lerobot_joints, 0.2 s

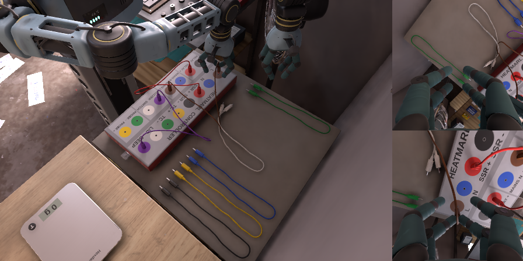R joints 89 -17 -98 65 -87 84 62, 389 162 94, -2 -3 -100, -94 -35 3, 44, tips 19 -30 131, 19 30 131, -19 8 127, -19 -8 126. L joints 108 42 -112 84 -73 70 -100, 571 202 169, 14 -16 -98, -74 -67 0, 18, tips 19 17 132, 19 -17 131, -19 -17 131, -19 17 131. Torso joints 732. Base. Camera 745 -328 751, -34 35 -87, 77 64 -4
{"right_j1.pos": 89.2, "right_j2.pos": -17.0, "right_j3.pos": -97.8, "right_j4.pos": 65.5, "right_j5.pos": -86.6, "right_j6.pos": 84.4, "right_j7.pos": 62.0, "right_grip.pos": 39, "right_thumb_x.pos": 18.6, "right_thumb_y.pos": -29.9, "right_thumb_z.pos": 131.1, "right_index_x.pos": 18.6, "right_index_y.pos": 30.4, "right_index_z.pos": 131.2, "right_middle_x.pos": -18.6, "right_middle_y.pos": 8.4, "right_middle_z.pos": 126.7, "right_ring_x.pos": -18.6, "right_ring_y.pos": -8.4, "right_ring_z.pos": 125.9, "left_j1.pos": 108.4, "left_j2.pos": 42.1, "left_j3.pos": -112.0, "left_j4.pos": 84.0, "left_j5.pos": -73.3, "left_j6.pos": 70.4, "left_j7.pos": -100.3, "left_grip.pos": 16, "left_thumb_x.pos": 18.9, "left_thumb_y.pos": 17.3, "left_thumb_z.pos": 131.5, "left_index_x.pos": 18.6, "left_index_y.pos": -16.8, "left_index_z.pos": 131.0, "left_middle_x.pos": -18.6, "left_middle_y.pos": -16.8, "left_middle_z.pos": 131.3, "left_ring_x.pos": -18.6, "left_ring_y.pos": 17.1, "left_ring_z.pos": 131.4, "t1.pos": 731.9, "forward.pos": 0.0, "left.pos": 0.0, "turn_left.pos": 0.0}

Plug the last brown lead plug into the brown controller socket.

{"right_j1.pos": 87.9, "right_j2.pos": -16.8, "right_j3.pos": -97.9, "right_j4.pos": 64.3, "right_j5.pos": -86.1, "right_j6.pos": 83.9, "right_j7.pos": 60.7, "right_grip.pos": 39, "right_thumb_x.pos": 18.6, "right_thumb_y.pos": -29.7, "right_thumb_z.pos": 131.0, "right_index_x.pos": 18.6, "right_index_y.pos": 30.1, "right_index_z.pos": 131.2, "right_middle_x.pos": -18.6, "right_middle_y.pos": -8.1, "right_middle_z.pos": 117.1, "right_ring_x.pos": -18.6, "right_ring_y.pos": 8.0, "right_ring_z.pos": 116.3, "left_j1.pos": 108.4, "left_j2.pos": 42.2, "left_j3.pos": -112.0, "left_j4.pos": 84.1, "left_j5.pos": -73.3, "left_j6.pos": 70.4, "left_j7.pos": -100.3, "left_grip.pos": 17, "left_thumb_x.pos": 18.9, "left_thumb_y.pos": 17.3, "left_thumb_z.pos": 131.5, "left_index_x.pos": 18.6, "left_index_y.pos": -17.4, "left_index_z.pos": 131.3, "left_middle_x.pos": -18.6, "left_middle_y.pos": -16.6, "left_middle_z.pos": 131.4, "left_ring_x.pos": -18.6, "left_ring_y.pos": 17.2, "left_ring_z.pos": 131.3, "t1.pos": 731.9, "forward.pos": -0.1, "left.pos": 0.0, "turn_left.pos": 0.0}
